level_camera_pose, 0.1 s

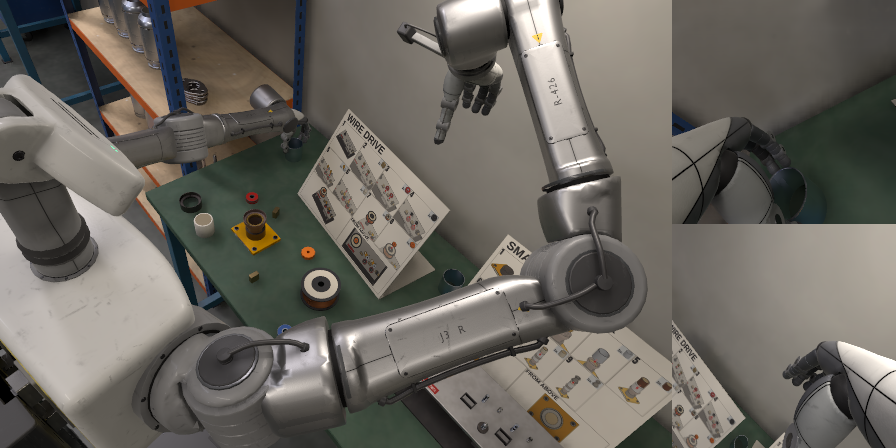R 246 481 668, 0 100 0, 63 0 77, 104, tips 9 -10 133, 25 112 135, 7 113 135, -11 113 131. L -39 997 1185, 0 100 0, -59 0 -81, 61, tips 12 -12 134, 26 -89 135, 6 -89 135, -11 -44 71. Base. Camera 1048, 7 75 65, 100 -9 0
R562620417500600500563500577104t500500500i500500500m500500500r500500500 L490749546500600500441500419061t500500500i500500500m500500500r500500500 B500500500

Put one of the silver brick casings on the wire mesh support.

L490749546500600500441500419058t500497500i500502500m500502500
